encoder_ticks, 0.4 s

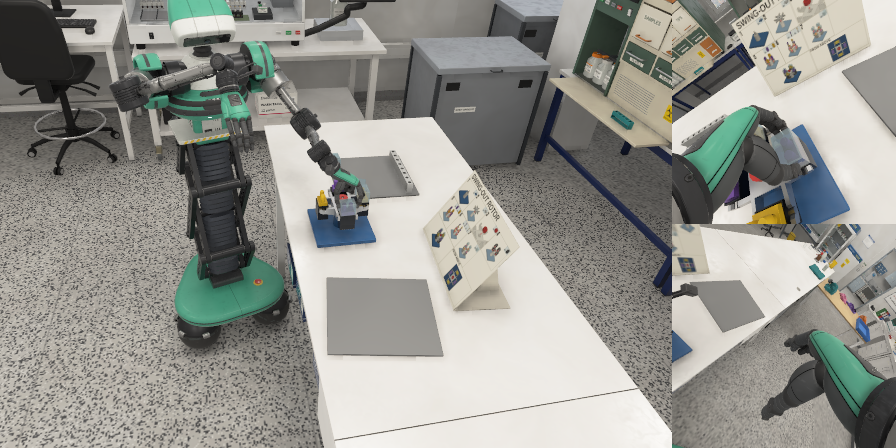R joints 106 23 -77 80 -110 91 -125, 556 -44 454, 0 0 -100, 100 0 0, 96, tips 15 -12 123, 21 106 124, 4 106 125, -13 107 122, -28 104 102. L joints 52 20 -33 67 2 -97 89, 630 297 162, 15 -6 -99, -29 -96 1, 48, tips 17 -13 124, 24 -76 125, 7 -76 125, -10 -43 56, -22 -42 51. Torso joints 414. Base. Camera 1930 -483 1245, -69 39 -61, 46 89 5
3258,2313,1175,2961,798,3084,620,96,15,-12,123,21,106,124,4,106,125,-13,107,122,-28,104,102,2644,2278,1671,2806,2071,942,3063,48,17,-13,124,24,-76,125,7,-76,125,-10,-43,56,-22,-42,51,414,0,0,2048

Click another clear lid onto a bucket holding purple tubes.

3259,2313,1176,2961,798,3084,620,96,15,-12,123,21,106,124,4,106,125,-13,107,122,-28,104,102,2652,2276,1673,2807,2073,930,3057,33,18,-44,117,23,-62,123,6,-61,121,-10,-43,55,-21,-41,51,414,0,0,2048
